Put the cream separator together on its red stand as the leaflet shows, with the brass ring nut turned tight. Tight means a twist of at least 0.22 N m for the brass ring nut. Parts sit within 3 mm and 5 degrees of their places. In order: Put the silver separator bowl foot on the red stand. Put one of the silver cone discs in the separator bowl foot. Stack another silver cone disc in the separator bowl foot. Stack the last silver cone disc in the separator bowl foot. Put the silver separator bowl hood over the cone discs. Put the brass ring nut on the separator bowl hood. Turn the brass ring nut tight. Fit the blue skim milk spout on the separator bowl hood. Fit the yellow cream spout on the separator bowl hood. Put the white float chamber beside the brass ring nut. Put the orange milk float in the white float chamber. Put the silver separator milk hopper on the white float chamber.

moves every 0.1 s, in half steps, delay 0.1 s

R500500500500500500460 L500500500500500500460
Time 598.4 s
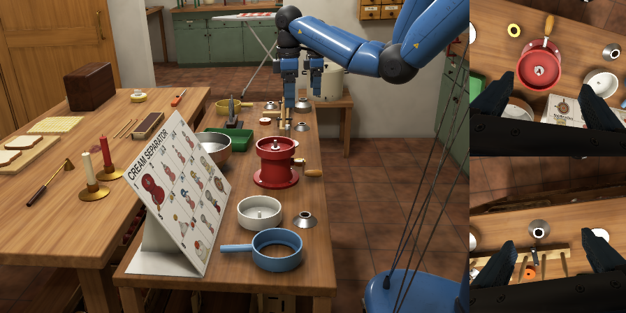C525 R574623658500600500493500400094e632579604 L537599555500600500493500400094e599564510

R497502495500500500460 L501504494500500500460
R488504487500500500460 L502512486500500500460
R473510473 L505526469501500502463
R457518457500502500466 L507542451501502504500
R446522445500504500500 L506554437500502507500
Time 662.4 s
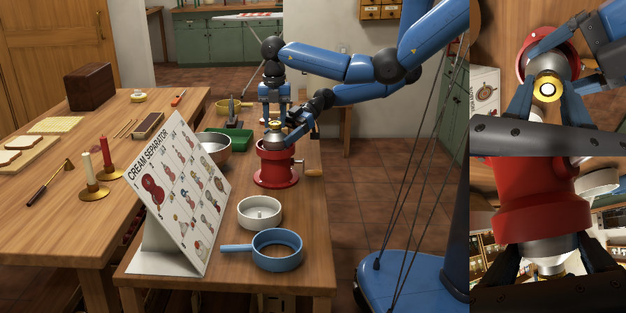C525 R526631559425534444560500420080e645597616 L527620560500600500599500486040e601571532

R500500497500498500490
hold
hold
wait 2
R500504497 L501504502500544500500
R500506497 L501504502500588500500
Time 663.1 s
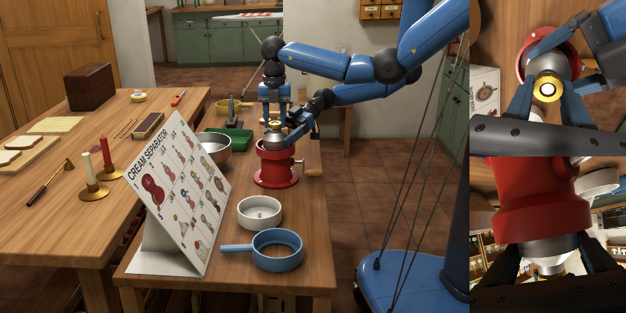C525 R526631559425534444560500420080e645597616 L527620560500600500599500486040e601571532

L501504502500600500500
L500504500500602500500
R500506497500500497500 L500504500500604500500
L500504500500602500500
L500504500500602500500
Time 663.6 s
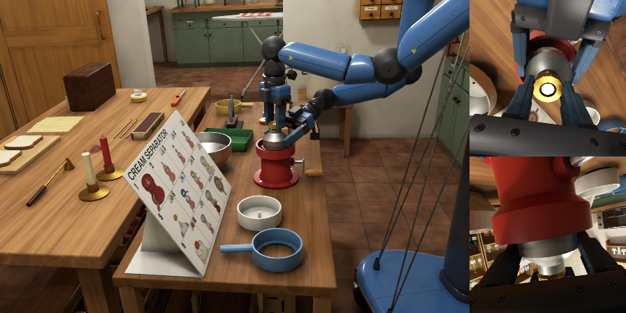C525 R526631559424534444560500420080e645597616 L527620560500600500550500413040e601571532

L500504500500604500500
L500504500500604500500
L502504499500602500500
L502504499500602500500
L502504499499602498500
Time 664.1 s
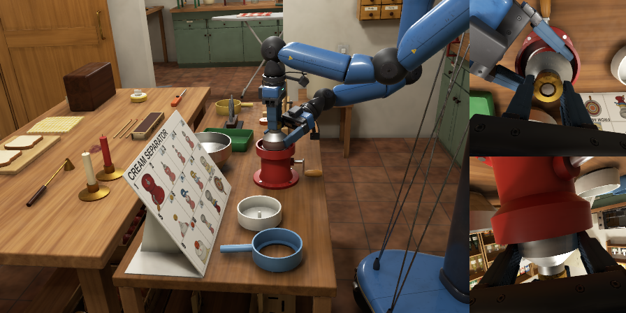C525 R526631559424534444560500420080e645597616 L527620560500600500456500410040e601571532

L502504499499602498500
L502504499500604500500
L502502499500604500500
L499502498498602501500
L499502498498602501500
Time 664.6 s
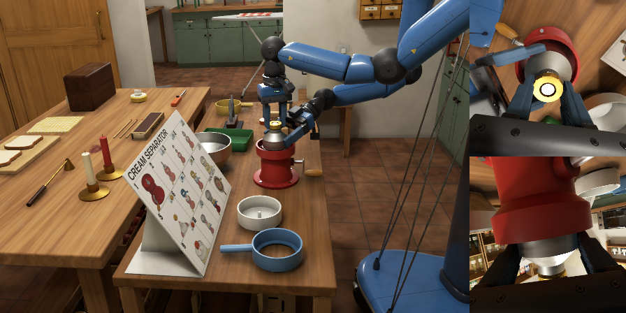C525 R526631559424534444560500420080e646597616 L527620560500600501401500487040e601571532

L499502498500602500500
L499502498500602500500
L499502498501600502500
L499502498501600502500
L499502498500602500500
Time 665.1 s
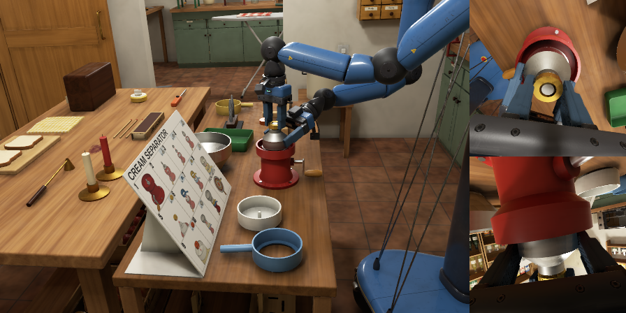C525 R526631559424534444560500420080e645597616 L527620560500600500434500575040e601571532

L497500500500602500500
L497500500501594502500
L497500500501558502500
hold
hold
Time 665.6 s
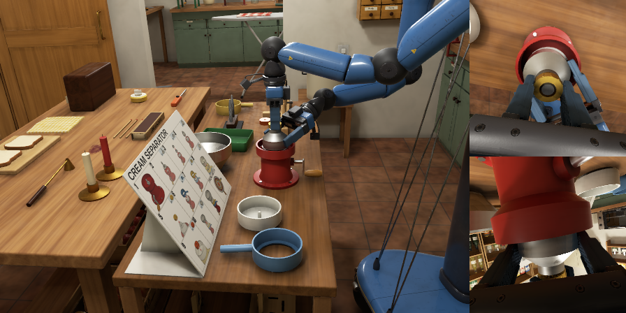C525 R526631559424534444560500420080e645597616 L527620560500600500511500599040e601571532

L497500500500500500500
hold
hold
L498500501501500502512
hold
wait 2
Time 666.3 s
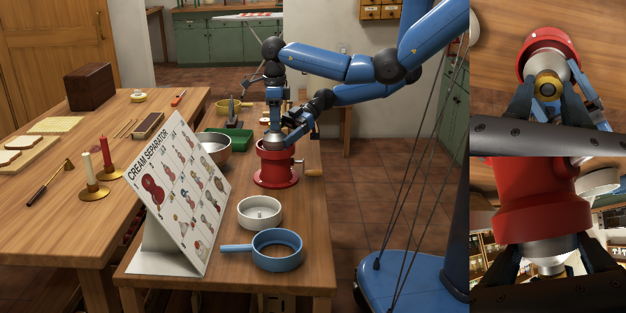C525 R526631559424534444560500420080e646597616 L527620560500600500512500599045e601571532

L499502498500492500500
L499502498500456500500
L499500498500418500500
L500500500500400500500
L500500500502398499500
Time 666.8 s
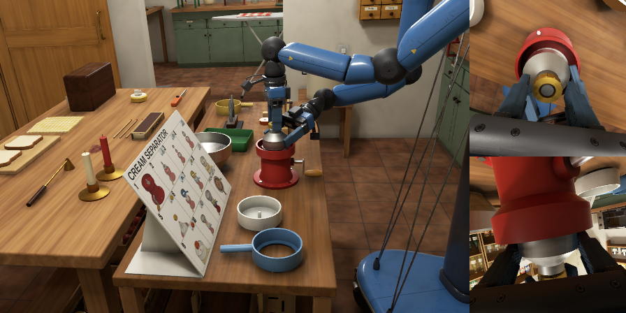C525 R526631559424534444560500420080e646597616 L527620560500600500479500598052e601571532

L500500500502398499500
L499500498500398500500
L499500498500398500500
L500500500500398500500
L500500500500398500500
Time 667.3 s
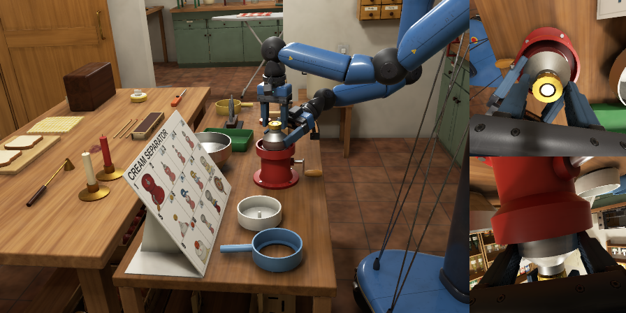C525 R526631559424534444560500420080e646597616 L527620560500600500407500536052e601571532

L499500498500398500500
L499500498502398499500
L500500500502398499500
L500500500499398498500
L499500498499398498500
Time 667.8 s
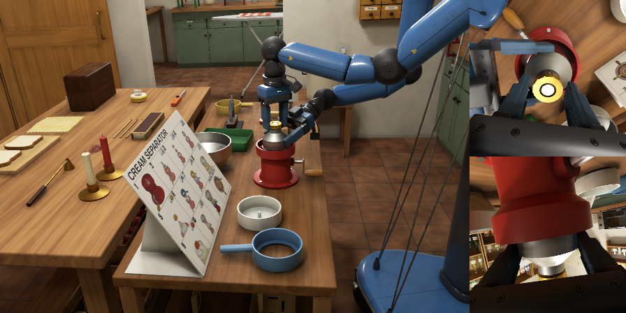C525 R526631559424534444560500420080e646597616 L527620560500600500418500442052e601571532

L499500498500400500500
L500500500500398500500
L500500500500398500500
L499500498500398500500
L499502498500398500500
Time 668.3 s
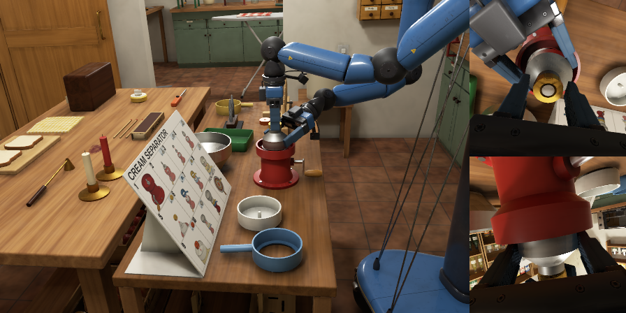C525 R526631559424534444560500420080e646597616 L527620560500600500503500400052e601571532

L500500500500398500500
L500500500501398502500
L499500498501398502500
L499500498500398500500
L500500500500398500500
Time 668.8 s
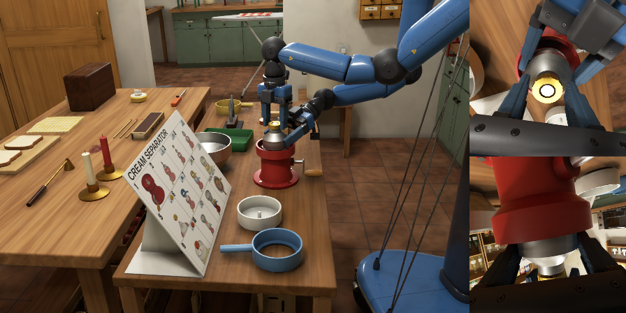C525 R526631559424534444560500420080e646597616 L527620560500600500585500447052e601571532

L500500500500398500500
L499500498502402499500
L499500498502420499500
L500500500500440500500
L498500501500468500500
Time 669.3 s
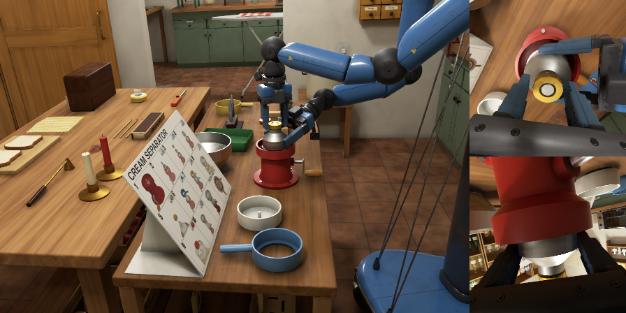C525 R526631559424534444560500420080e646597616 L527620560500600500594500535052e601571532

L500500500500490500500
L499500498
L499502498500500500460
L499500498500502500460
L500500500500502500460
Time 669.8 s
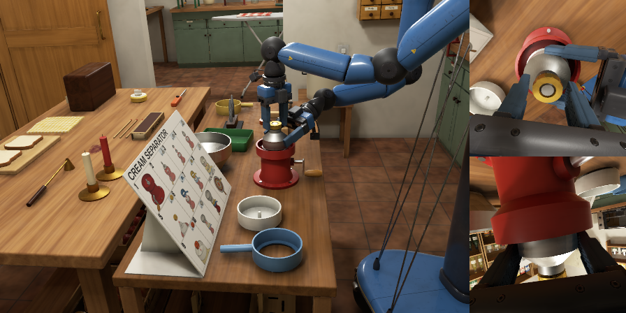C525 R526631559424534444560500420080e646597616 L527620560500600500587500549052e601571532

L500500500500500500500
L500500500500500500460
hold
L500500500500508500500
L500500500500546500500
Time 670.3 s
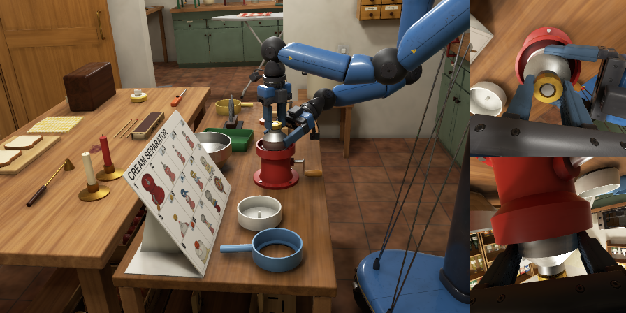C525 R526631559424534444560500420080e646597616 L527620560500600500588500548039e601571532

L500500500500586500500
L500500500500602500500
L500500500500606500500
L500500500500606500500
L500500500500606500500
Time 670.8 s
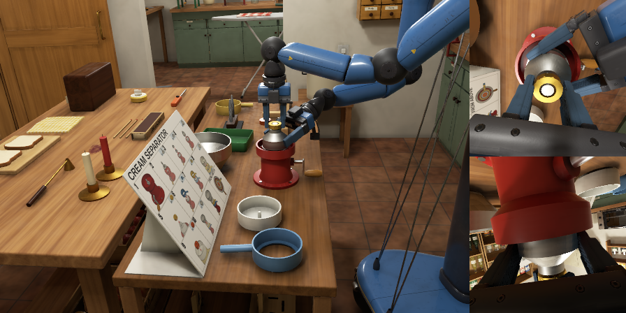C525 R526631559424534444560500420080e646597616 L527620560500600500597500475039e601571532

L500500500500606500500
L500500500500606500500
L500500500500606500500
L500500500500606500500
L500500500500606500500
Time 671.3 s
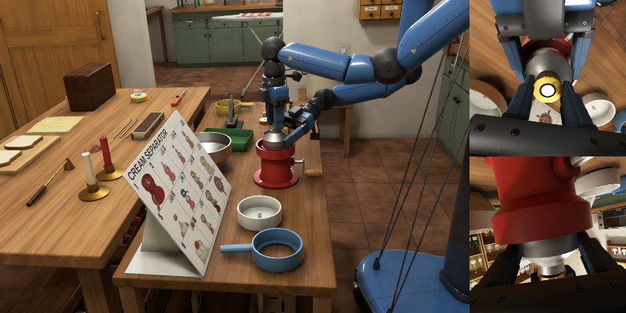C525 R526631559424534444560500420080e646597616 L527620560500600500529500404039e601571532

L500500500500608500500
L500500500500608500500
L500500500500606500500
L500500500500606500500
L500500500502606499500
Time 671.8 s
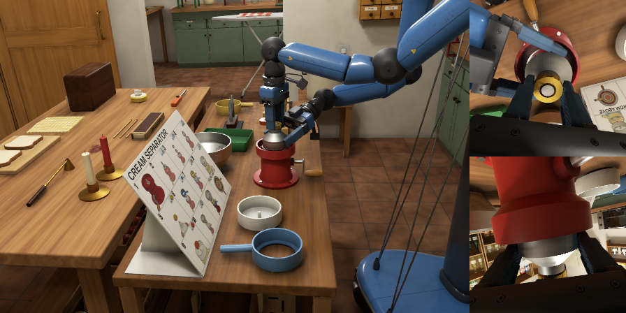C525 R526631559424534444560500420080e646597616 L527620560500600500433500426039e601571532

L500500500502606499500
L500500500500606500500
L500500500500608500500
L500500500500606500500
L500500500500606500500
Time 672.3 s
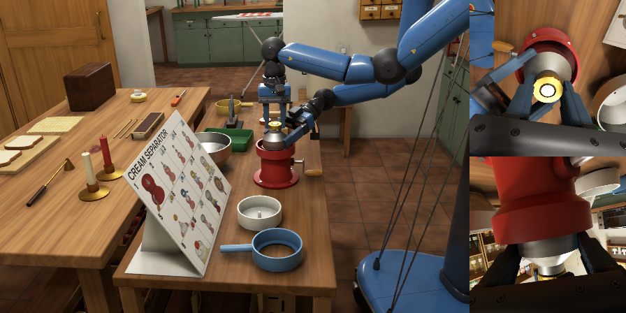C525 R526631559424534444560500420080e646597616 L527621560500600500402500519039e601571532

L500500500500606500500
L500500500500606500500
L500500500500606500500
L500500500500606500500
L500500500500600500500
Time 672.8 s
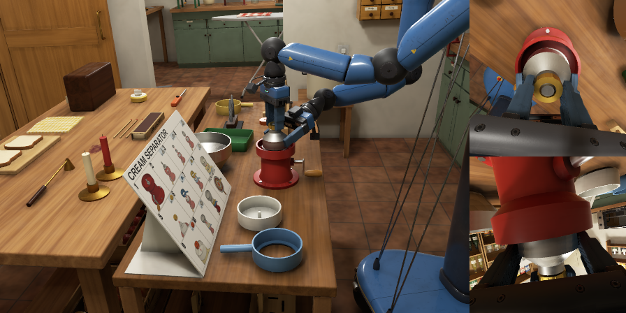C525 R526631559424534444560500420080e646597616 L527621560500600500465500594039e601571532

L500500500500562500500
hold
hold
L500500500500500500500
L500500500500500500512
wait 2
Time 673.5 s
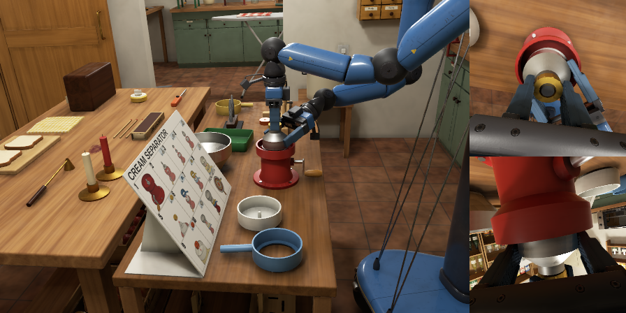C525 R526631559424534444560500420080e646597616 L527621560500600500512500599039e601571532

hold
hold
hold
L499500498500494500500
L499500498500456500500
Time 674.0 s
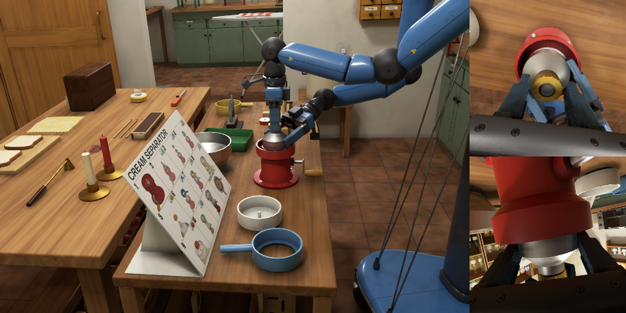C525 R526631559424534444560500420080e646597616 L527621560500600500512500599051e601571532

L499500498500418500500
L499500498500402500500
L500500500500398500500
L500500500500398500500
L500500500500398500500
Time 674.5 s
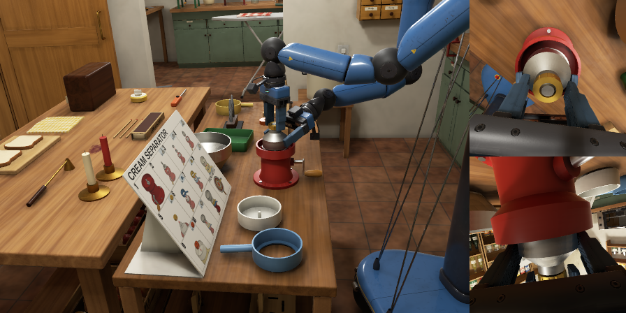C525 R526631559424534444560500420080e646597616 L527621560500600500443500582051e601571532

L499500498500398500500
L499500498500398500500
L499500498500398500500
L500500500500398500500
L500500500500398500500
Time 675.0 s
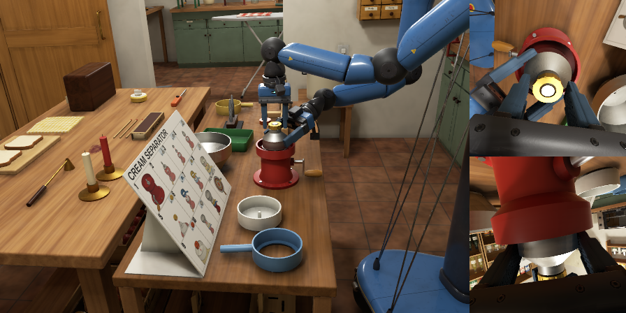C525 R526631559424534444560500420080e646597616 L527621560500600500400500498051e601571532

L500500500500398500500
L499500498500398500500
L499500498500398500500
L500500500501398502500
L500500500501398502500
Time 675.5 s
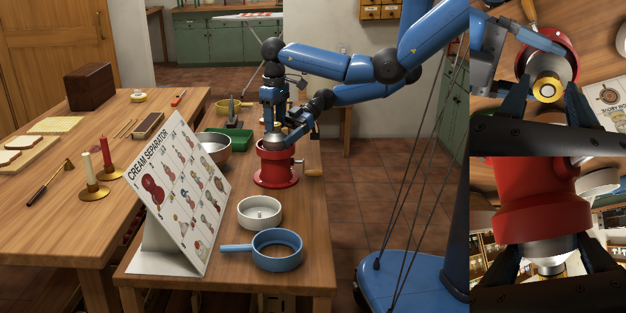C525 R526631559424534444560500420080e646597616 L527621560500600500446500416051e601571532

L500500500502398499500
L499500498502398499500
L499500498500398500500
L499500498500398500500
L500500500500398500500
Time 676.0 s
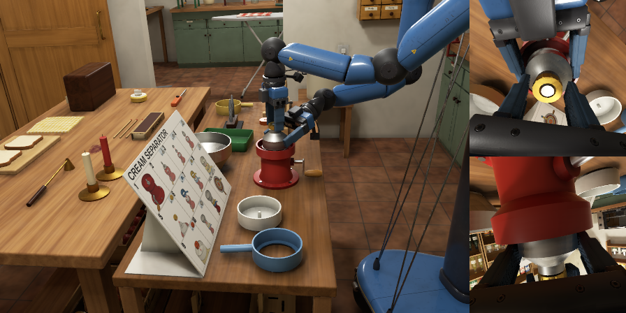C525 R526631559424534444560500420080e646597616 L527621560500600500541500409051e601571532

L500500500500398500500
L500500500500398500500
L499500498500398500500
L499500498500398500500
L500500500500402500500
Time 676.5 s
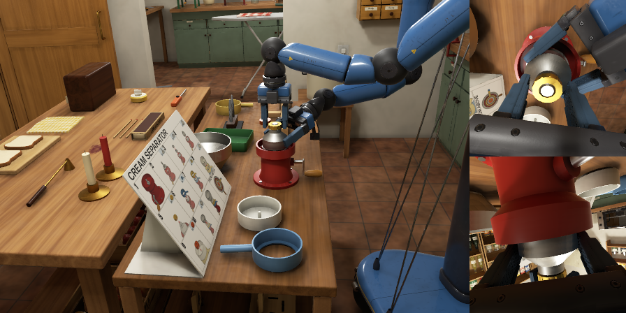C525 R526631559424534444560500420080e646597616 L527621560500600500599500484051e601571532

L500500500500418500500
L498500501500440500500
L499500498500468500500
L499500498
hold
